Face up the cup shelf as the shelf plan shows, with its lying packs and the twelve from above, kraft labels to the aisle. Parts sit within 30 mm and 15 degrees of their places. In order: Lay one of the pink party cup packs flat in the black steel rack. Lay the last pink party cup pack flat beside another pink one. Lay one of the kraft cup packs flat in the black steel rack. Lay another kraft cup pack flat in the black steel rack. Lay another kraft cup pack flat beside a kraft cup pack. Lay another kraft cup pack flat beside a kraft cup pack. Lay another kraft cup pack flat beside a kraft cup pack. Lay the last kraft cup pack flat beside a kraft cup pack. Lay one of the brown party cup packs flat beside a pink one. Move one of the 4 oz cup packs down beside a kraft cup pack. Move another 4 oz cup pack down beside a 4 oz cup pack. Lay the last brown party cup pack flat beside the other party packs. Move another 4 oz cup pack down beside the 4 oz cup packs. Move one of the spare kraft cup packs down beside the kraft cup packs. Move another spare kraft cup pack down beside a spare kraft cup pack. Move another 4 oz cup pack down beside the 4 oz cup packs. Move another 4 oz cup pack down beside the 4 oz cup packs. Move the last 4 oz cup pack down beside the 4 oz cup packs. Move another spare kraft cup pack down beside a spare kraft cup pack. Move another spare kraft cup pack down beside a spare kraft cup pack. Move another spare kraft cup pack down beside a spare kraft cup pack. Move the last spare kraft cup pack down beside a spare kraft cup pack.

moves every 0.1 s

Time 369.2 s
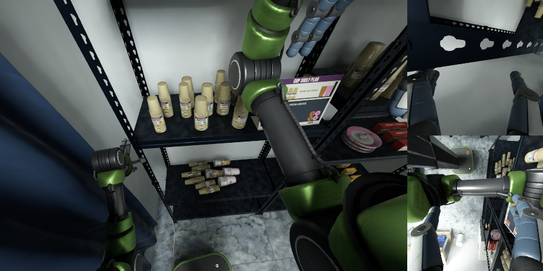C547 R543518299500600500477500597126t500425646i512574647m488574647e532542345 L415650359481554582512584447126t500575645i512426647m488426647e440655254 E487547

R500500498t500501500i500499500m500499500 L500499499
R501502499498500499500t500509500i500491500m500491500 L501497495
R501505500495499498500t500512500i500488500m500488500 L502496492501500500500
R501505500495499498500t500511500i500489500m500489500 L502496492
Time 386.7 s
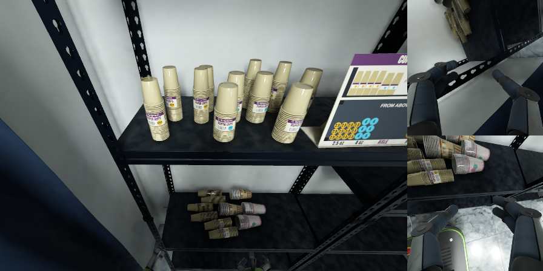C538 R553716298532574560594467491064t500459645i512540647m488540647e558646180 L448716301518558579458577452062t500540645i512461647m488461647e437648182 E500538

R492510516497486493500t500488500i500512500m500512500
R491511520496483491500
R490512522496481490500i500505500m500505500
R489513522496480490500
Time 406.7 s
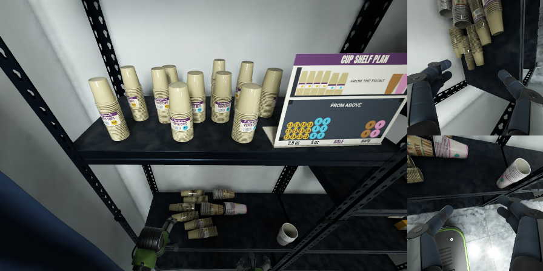C539 R559715296532574559594468490081t500450645i512548647m488548647e565645178 L463718327519571568475570434085t500552645i512450647m488450647e447665216 E500538

B499433499
B500431499
B500432499
B499434500
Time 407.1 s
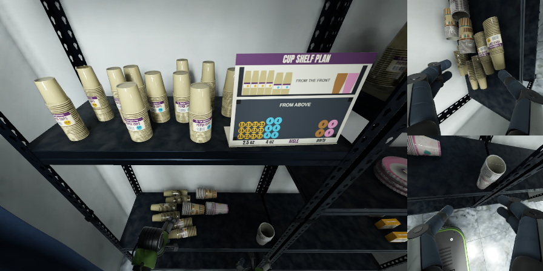C538 R560709293532574559594468490081t500450645i512548647m488548647e566639176 L464711325519571568475570434085t500552645i512450647m488450647e448658213 E500538

B499438500
R499499500 B499443499
B500450499
B500457499
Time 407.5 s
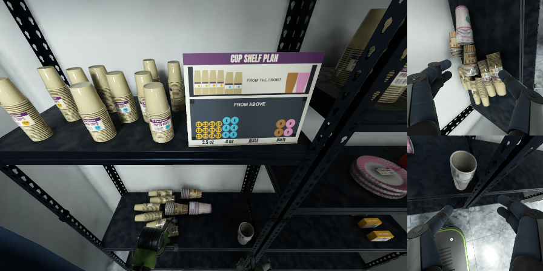C538 R558711297531574559594468490081t500450645i512548647m488548647e566641180 L462714329519571568475570434085t500552645i512450647m488450647e447661217 E500538

B500465500
B500474500
B500484500
hold
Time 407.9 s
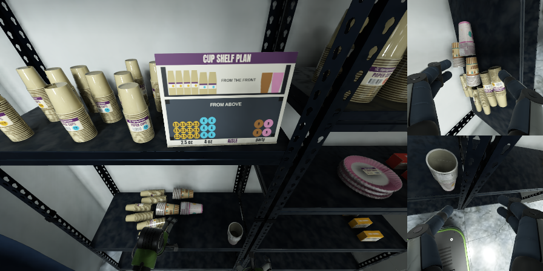C537 R553712296531574560594468491081t500450645i512548647m488548647e559642179 L457714327518571568475570433085t500552645i512450647m488450647e441661215 E500538

hold
hold
hold
hold
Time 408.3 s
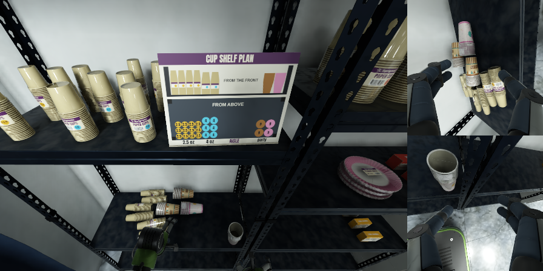C537 R553711296531574560594468491081t500450645i512548647m488548647e561642179 L457714327519571568476570433085t500552645i512450647m488450647e442661215 E500538

hold
R501502500 L501502500
R500508500e500508500 L500508500e500508500
R499517500e500517500 L499517500e500517500
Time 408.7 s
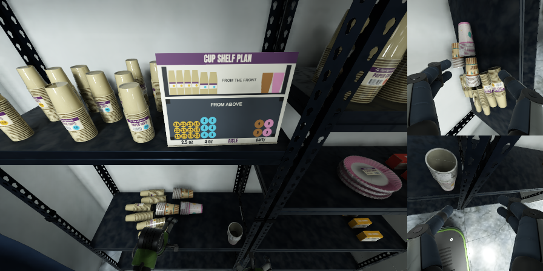C537 R553712296531574560594468491081t500450645i512548647m488548647e560642179 L457715327519571568475570433085t500552645i512450647m488450647e441661215 E500538

R499526500e501525500 L499526500e500524500
R500530500e500527501 L500531500e500527500
R500530500e500527501 L500530500e500527500
R500528500e500527500 L500529499e500527500
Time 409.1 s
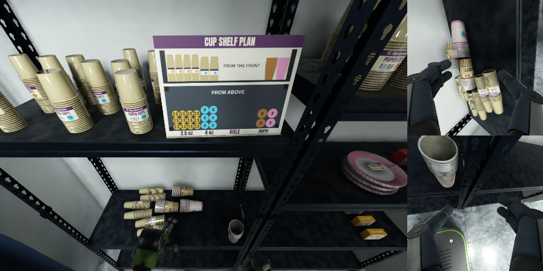C538 R554713297532574559594468490081t500450645i512548647m488548647e560643180 L459716328519571568475570434085t500552645i512450647m488450647e442663217 E500538

R500527500e500527500 L500527499e500527500
R500525500e500527499 L500525499e500527500
R500519500e500524498 L500519500e500526500
hold
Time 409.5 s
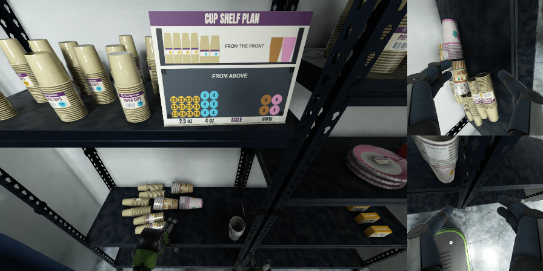C538 R553714299532574559594468490081t500450645i512548647m488548647e559644181 L457717330519571568475570434085t500552645i512450647m488450647e441663218 E500538

hold
hold
hold
L503501514497499498500
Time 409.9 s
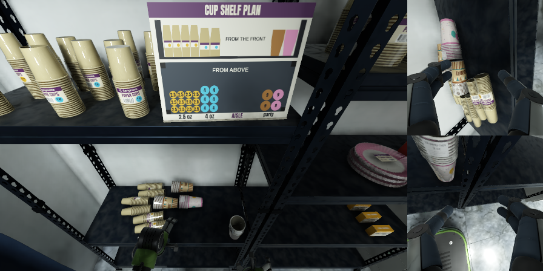C538 R554706300532574559594468489081t500450645i512548647m488548647e559636182 L459709332520571568474570434085t500552645i512450647m488450647e441655221 E500538

L505502528494498496500
L506502541491497494500
L506502547490496493500
L505501549489496493500
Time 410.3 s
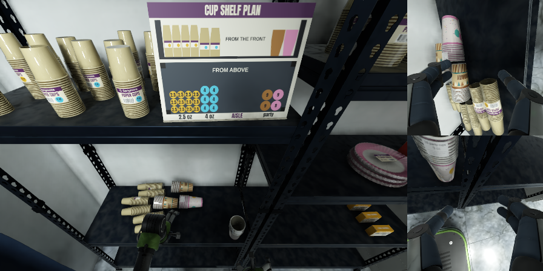C538 R554706300532574559594468489081t500450645i512548647m488548647e559636182 L461710343522575562480566427085t500552645i512450647m488450647e443658236 E500538

L505501549489496492500
L505501551488496492500
L504501552488496491500
L504501548489496492500
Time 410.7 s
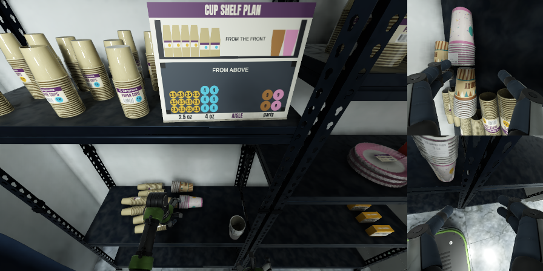C538 R554706300532574559594468489081t500450645i512548647m488548647e559636182 L463710360527581553490557418085t500552645i512450647m488450647e445657259 E500538

L503501540491497493500
L502501526494498495500
L502500513
hold
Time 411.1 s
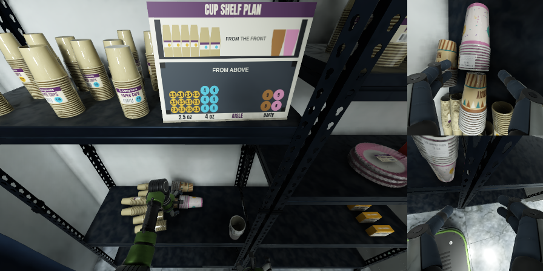C538 R554706299532574559594468489081t500450645i512548647m488548647e559636182 L464711371531583546495550413085t500552645i512450647m488450647e445653274 E500538

hold
hold
L503506504t500504500i500496500m500496500
L506513508t500506500i500494500m500494500
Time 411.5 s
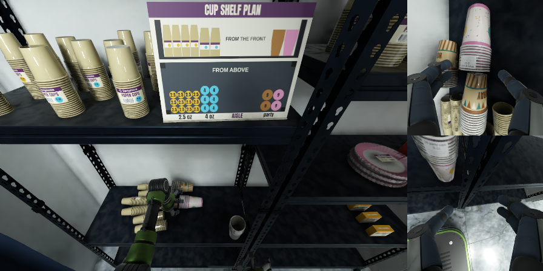C538 R554706299532574559594468489081t500450645i512548647m488548647e559636182 L464711371531583546496550413086t500552645i512449647m488449647e445653275 E500538

L508518511
L508519512500499500500
L507517510
L506515508
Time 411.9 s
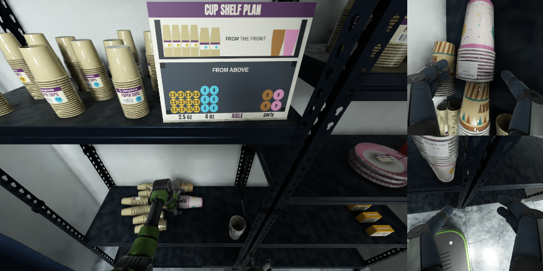C538 R554706299532574559594468489081t500450645i512548647m488548647e559636182 L467718375531583546496550413096t500557645i512444647m488444647e446651279 E500538

L505512506
L504510505
hold
hold
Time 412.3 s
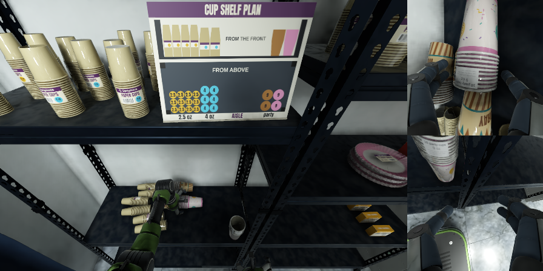C538 R554706299532574559594468489081t500450645i512548647m488548647e559636182 L468722377531583546496550413097t500558645i512444647m488444647e446650282 E500538

hold
Lt500495500i500504500m500504500
Lt500494500
Lt500494500i500504500m500504500
Lt500494500i500505500m500505500
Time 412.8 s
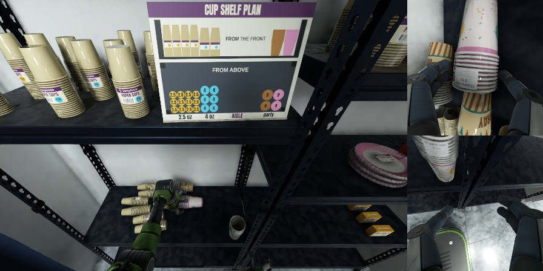C538 R554706299532574559594468489081t500450645i512548647m488548647e559636182 L468722377531583546496550413089t500553645i512447647m488447647e446650282 E500538

Lt500494500i500505500m500505500
Lt500494500i500505500m500505500
Lt500494500i500505500m500505500
Lt500494500i500505500m500505500
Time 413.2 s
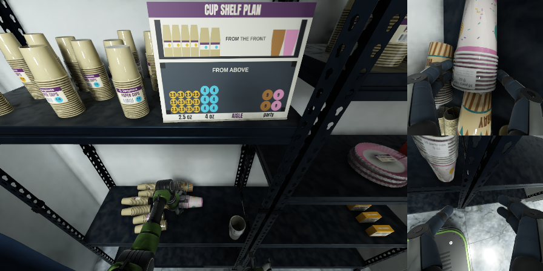C538 R554706299532574559594468489081t500450645i512548647m488548647e559636182 L468722377531583546496550413076t500546645i512453647m488453647e446650282 E500538

Lt500494500i500505500m500505500
Lt500497500i500502500m500502500
Lt500491500i500506500m500506500
Lt500485499i500511500m500511500
Lt500483498i500513499m500513499
Lt500483498i500514499m500514499
Li500514499m500514499
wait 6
L500492499
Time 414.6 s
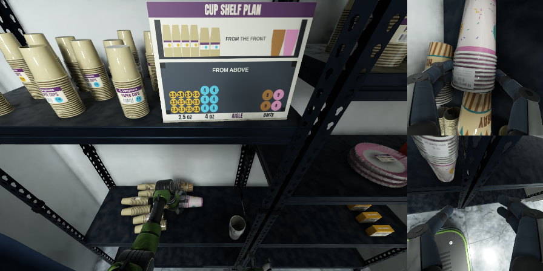C538 R554706299532574559594468489081t500450645i512548647m488548647e559636182 L468722377531583546496550413070t500542645i512455647m488455647e446650282 E500538

L500486499
L500480499
L500478499
L500477500
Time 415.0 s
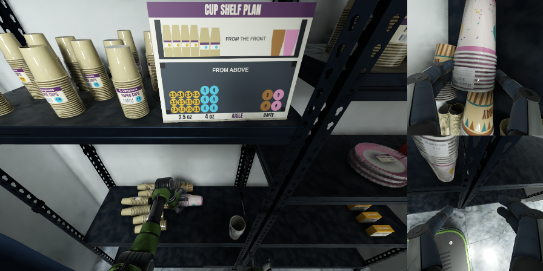C538 R554706299532574559594468489081t500450645i512548647m488548647e559636182 L468717377530583546496550413070t500542645i512455647m488455647e446651281 E500538

L500478500
L500483500
hold
L499495499
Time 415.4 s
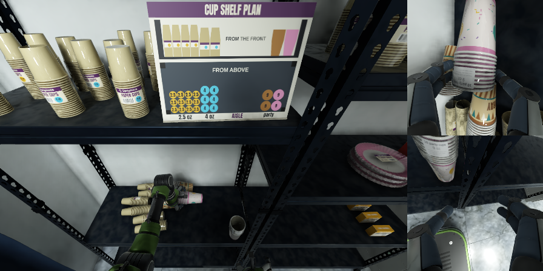C538 R554706299532574559594468489081t500450645i512548647m488548647e559636182 L468711377530583546496550413070t500542645i512455647m488455647e446651281 E500538

hold
hold
hold
L509498499497496501500
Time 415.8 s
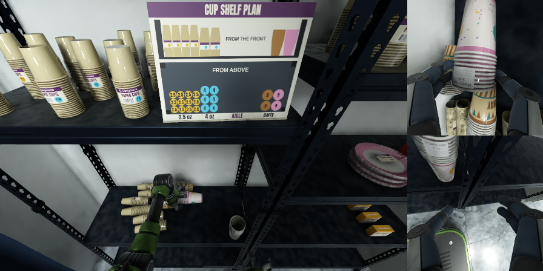C538 R554706299532574559594468489081t500450645i512548647m488548647e559636182 L468710377530583546497549413070t500542645i512455647m488455647e446651281 E500538

L517497500494492502500
L524497500490487503500
L526497499488484503500
L526497498487482503500
